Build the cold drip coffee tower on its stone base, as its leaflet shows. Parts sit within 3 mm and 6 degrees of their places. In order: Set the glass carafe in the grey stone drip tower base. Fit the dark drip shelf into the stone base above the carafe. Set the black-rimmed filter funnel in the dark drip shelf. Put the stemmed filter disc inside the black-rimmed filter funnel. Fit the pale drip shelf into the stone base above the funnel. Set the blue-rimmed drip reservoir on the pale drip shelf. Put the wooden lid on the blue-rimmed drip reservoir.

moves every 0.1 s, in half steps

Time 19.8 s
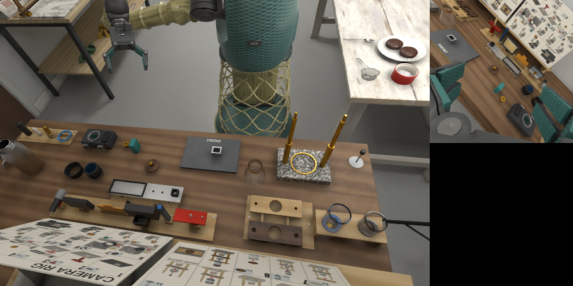C555 R407643432513557419408477469112e353674570

R502500500
R502496500
R502486500e500486500
R502472500e500472502
R502460500e500462500
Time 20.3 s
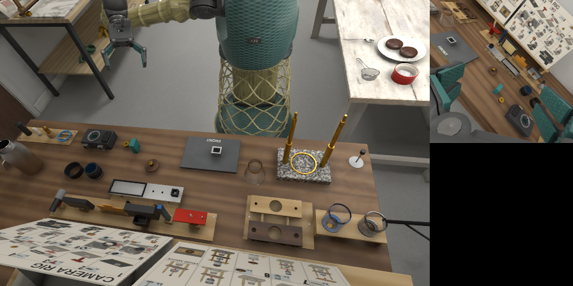C555 R407638432513557419408477469112e353670570

R502452500e498456496
R500448500e498454496
R500452500e498456498
R502460500e500460500
R502464500e500462502
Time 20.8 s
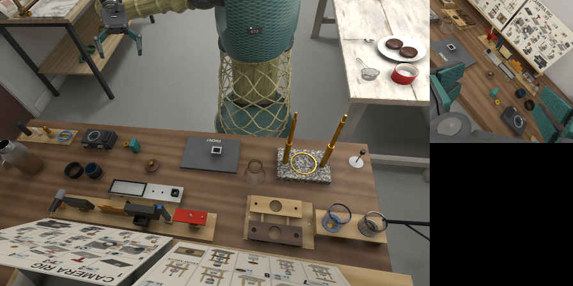C555 R407626432513557419408477469112e353658569

R500460500e500462500
R500460500e500462500
R502462500e500462502
R502464500e502464502
R502460500e500460500
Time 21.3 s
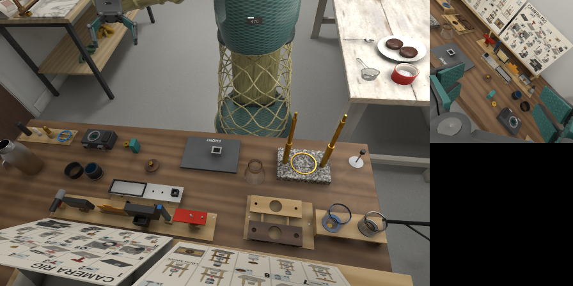C555 R407616432513557419408477469112e353648569

R502460500e500460500
R502464500e502464502
R500472500e505468508
R500486500e502480506
R502496502
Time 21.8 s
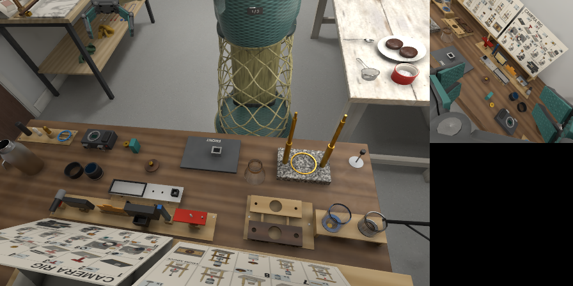C555 R407608432513557419408477469112e353639570

hold
hold
hold
B500500501
B500500510
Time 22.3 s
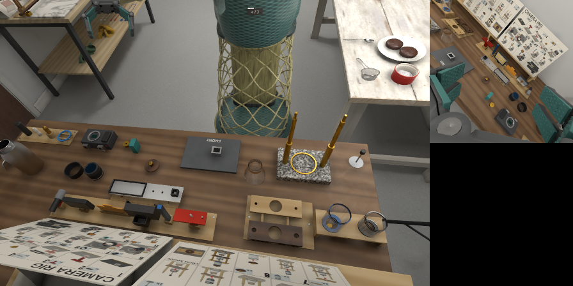C555 R407608431513557419408477468112e353639570

B500500525
R504500496 B500500540
B500500552
R504498496 B500500561
B500500568
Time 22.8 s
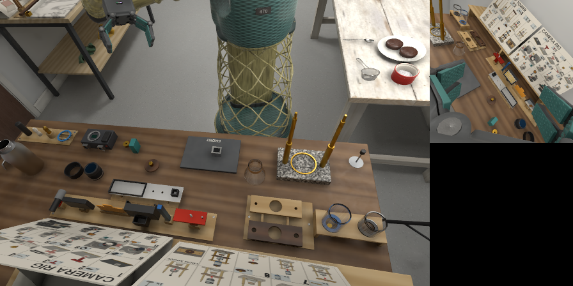C555 R431608410528557423415477452112e351638540

B500500568
B500500565
B500500558
B500500547
B500500533
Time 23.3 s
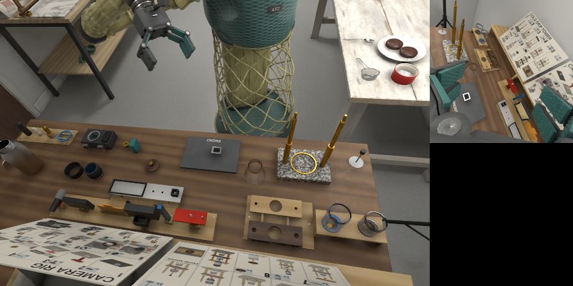C555 R463608391544558431428477435112e357638499

R498498504 B500500517
R496498504
hold
hold
hold
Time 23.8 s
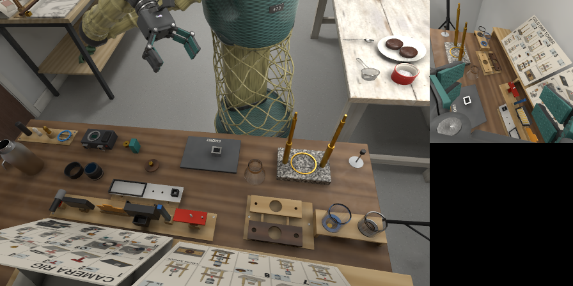C555 R465608390545557432429477433112e359639494

R502500502
hold
hold
hold
R507508491502496502500
R516520479506490501500
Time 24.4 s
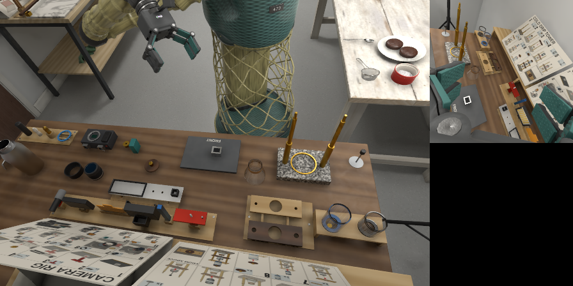C555 R465609390546558433430477432112e359638494

R529534461510484503500
R538548447512480505500
R545560442512480505500
R552568444514482505490
R556570447514486505500
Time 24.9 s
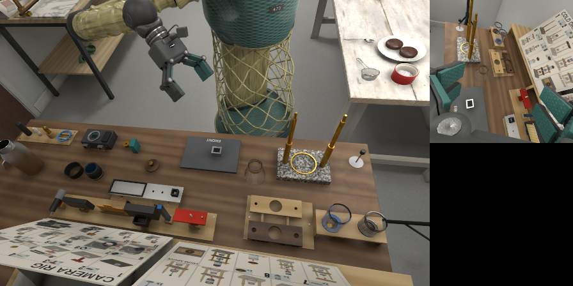C555 R476623376553567449443484419111e358623481

R558574453512492503480
R561576461510498501500
R561576467510504501486
R562578473510508499500
R564580479508512495492
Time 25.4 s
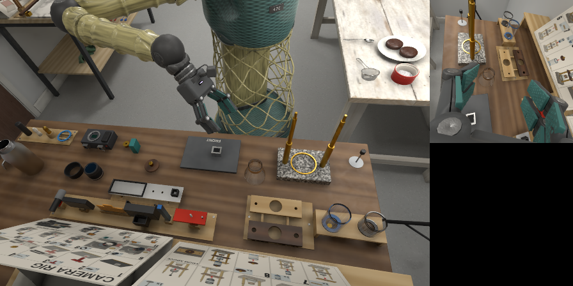C555 R492645365553573457444492417080e364603461

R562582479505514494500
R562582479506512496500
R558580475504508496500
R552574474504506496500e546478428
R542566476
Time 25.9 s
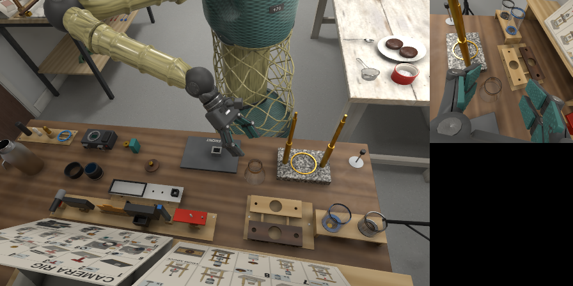C555 R506666359552573456437498422074e376592440

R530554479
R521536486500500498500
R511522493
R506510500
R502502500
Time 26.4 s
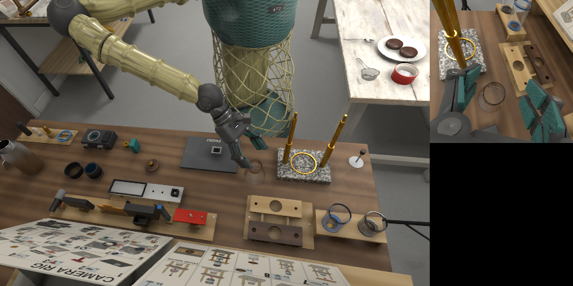C555 R513677356553573457437500422074e382591432

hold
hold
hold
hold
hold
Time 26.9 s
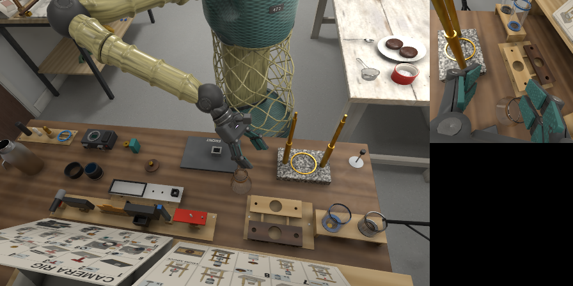C555 R513677355553573457437500422074e382591432

R502498500
hold
hold
hold
R492492499500506500500
R477486494500512500500
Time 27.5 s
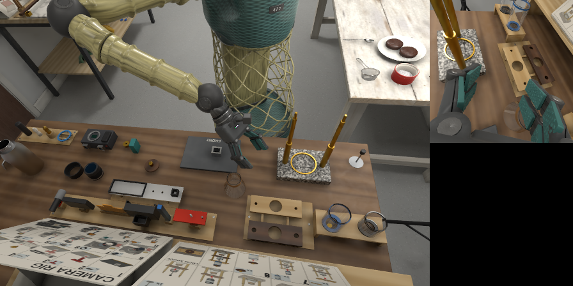C555 R513677355553573456436500423074e381591433

R459482485500520500500
R444482477502526500500
R443494471502532500500
R451508470500532502500
R468518473500528502500
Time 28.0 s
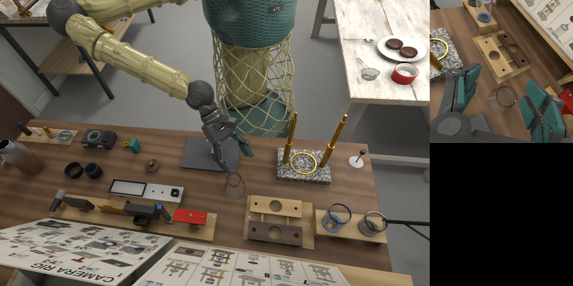C555 R500674349542573446420501440074e376595439

R480522478500524500500
R491520485500516500500
R497518492500508502500
R500510496
hold
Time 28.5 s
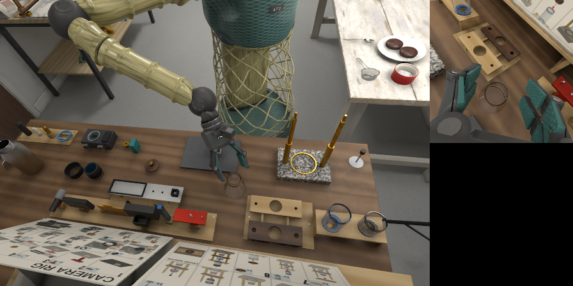C555 R496679344532574440412500453074e378595436

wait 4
R502500502
hold
hold
hold
R504508496
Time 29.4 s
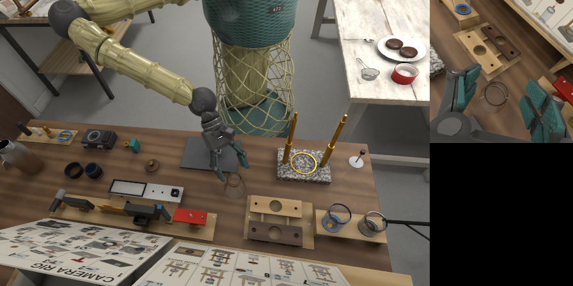C555 R496680345532574440412500453074e379595436

R507518491498502500500
R511528487
R511536483
R505536488e514514481
R504530496
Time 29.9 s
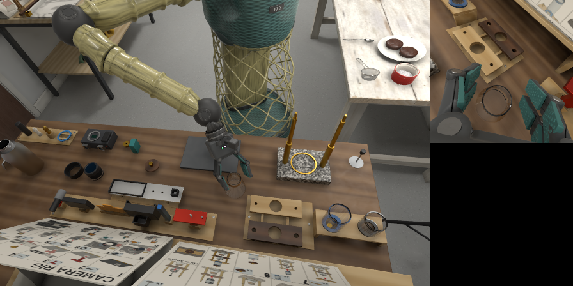C555 R498689341532573440412500453074e383597430

R500522500
R500516500
hold
hold
hold
R502500502500500500460
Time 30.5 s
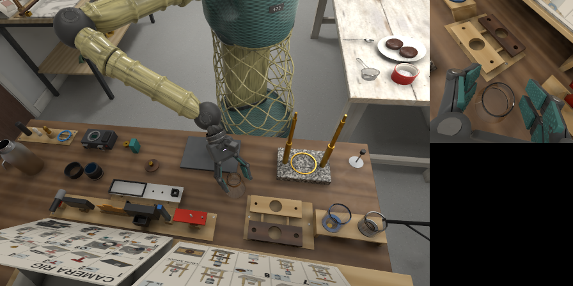C555 R498692341532573440412500453074e383598429

R502500500500500500460
R500500500500500500460
R500498500500500500460
R500498502500500500490
R502498502500500500490
R502498500500500500490
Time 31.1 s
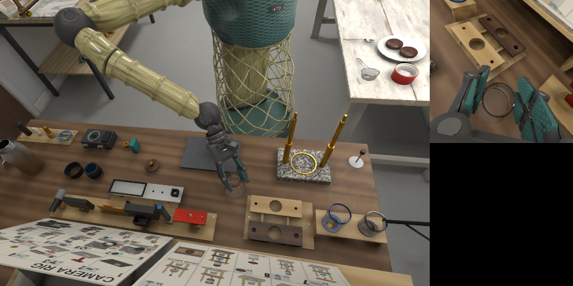C555 R498692341532573440412500453048e383598429

hold
hold
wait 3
R500484502
R502468504
R509450509500504500500
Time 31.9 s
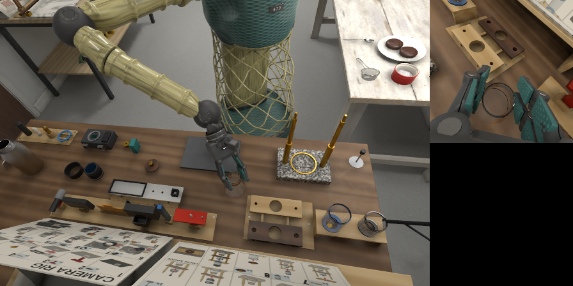C555 R498689341532573440412500453047e383597430

R518436519500510500500
R534436541500520500500
R547442560500528500500
R554456576500534502500
R555470586500534502500
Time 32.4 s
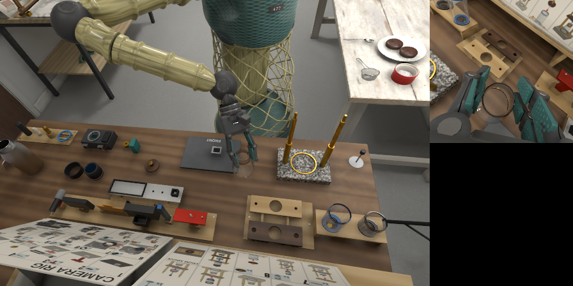C555 R507673354519573434404500472047e387592426

R555484588500534500500
R557494588500534500500e586486423
R565502585502532502500e603492413
R573508578502530502500
R583510563500526500500
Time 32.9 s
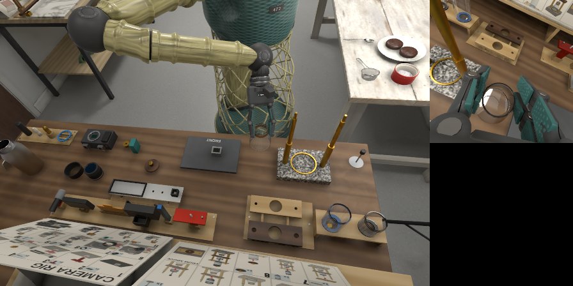C555 R524672377498573432400500503047e411589405

R594508550500522500500
R601508528500516500500
R603508506500512500500
R597506482e607512461
R585506465500502500500
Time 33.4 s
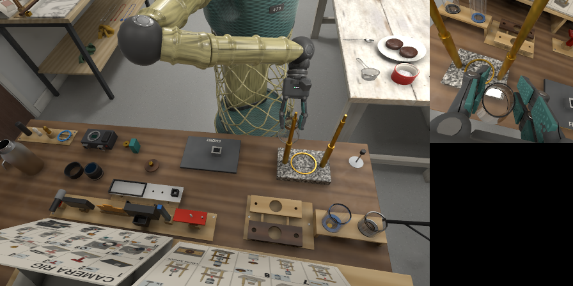C555 R550674382488573433401500517047e448589388

R562508455
R540510453500500498500
R519508460
R504508472
R497504486
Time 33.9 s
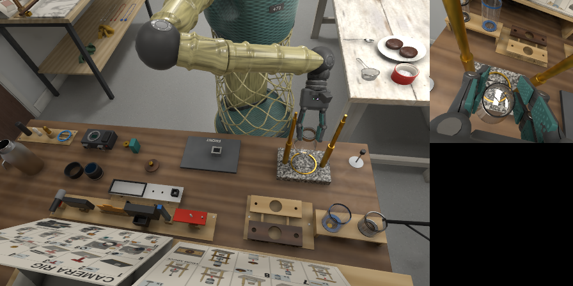C555 R560676371488573433402500518047e456591385

hold
hold
hold
hold
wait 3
R497500488
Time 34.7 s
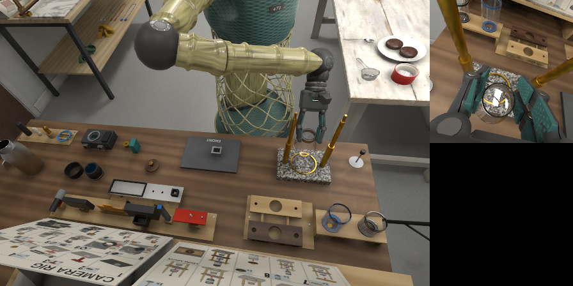C555 R560677370488573433402500517047e456591385

R496500476
R495502464
R497506458
R497516464
R498524476
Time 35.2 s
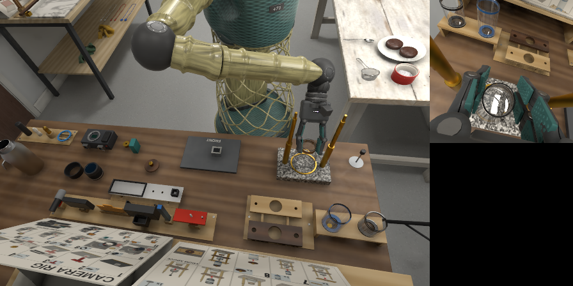C555 R559679361488573433402500518047e454592386

R499524486
R500520496
R500518502
R500514502
R502508500
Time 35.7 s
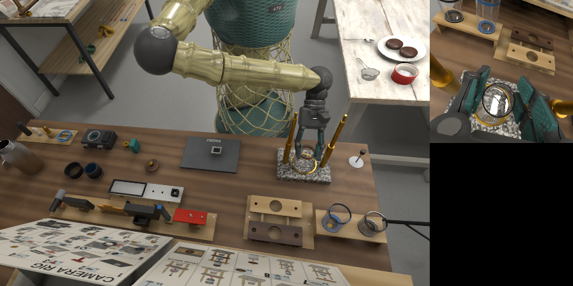C555 R558684359488573433402500517047e454595385

hold
hold
R500502500500500500510
hold
R502502500
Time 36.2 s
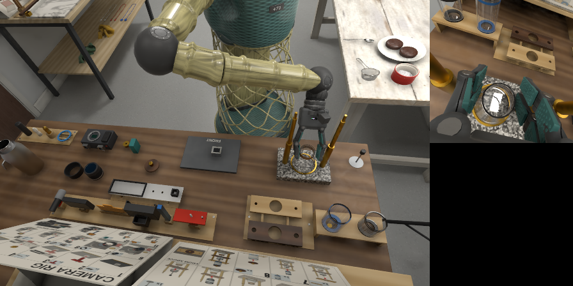C555 R558685359488573433402500517057e454595385

hold
hold
hold
R501490510
R504478522
R507466532
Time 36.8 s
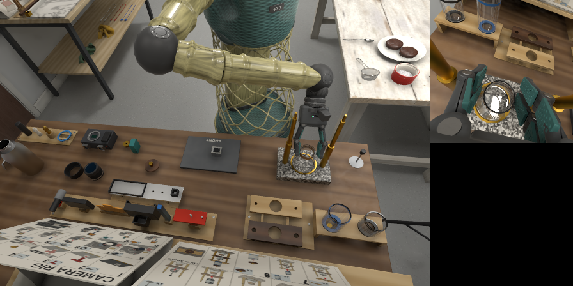C555 R559684361488573433402500517058e455594385

R507458540
R505452556504496500500
R502450570508490499500
R488452571514482499500e459474515
R469462565518476501500e426480522
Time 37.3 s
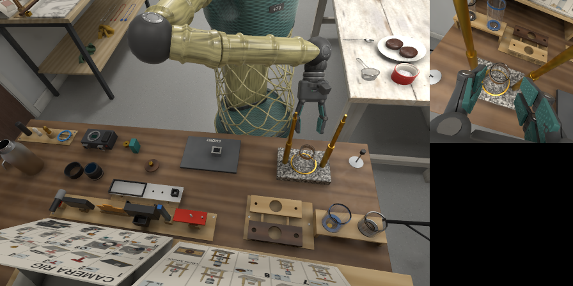C555 R559670377494577436400500510058e451586387

R452470546520472500500
R440478529520468500500
R431484510520468500500
R423488492518468501503
R418490477514468503500
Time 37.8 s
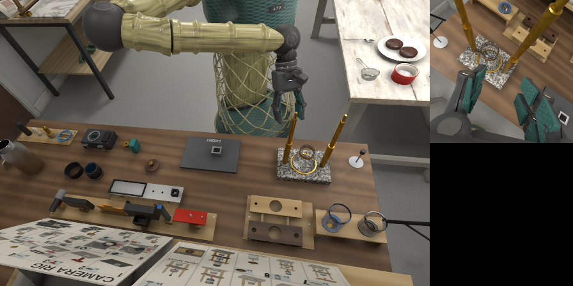C555 R542664384510587451402500481060e420584401

R415492467512466503503
R416494455510464503500e392524579
R417498447508464503500
R422502436504464502500
R428504430500466500500
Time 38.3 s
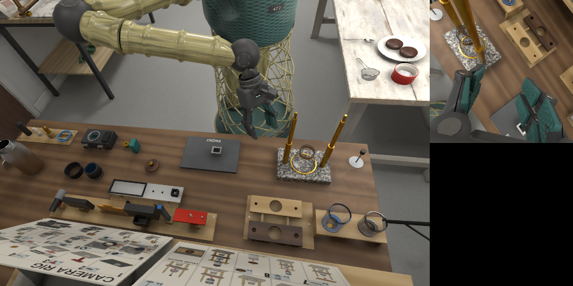C555 R519663370522591464414500449063e391589422

R432506425498466500500
R437510421498464498504
R447514416496464496500
R455518413492466495500
R465522413489466491500e496524502
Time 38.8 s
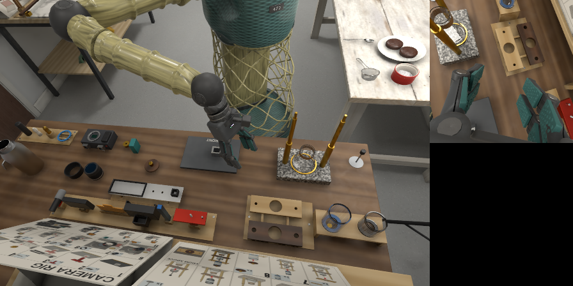C555 R503666350533590471433501426067e383594430

R473524412491466489500e501524494
R483528413491468487500
R493532414489468485500
R503538417489470483500
R513540419490470481500
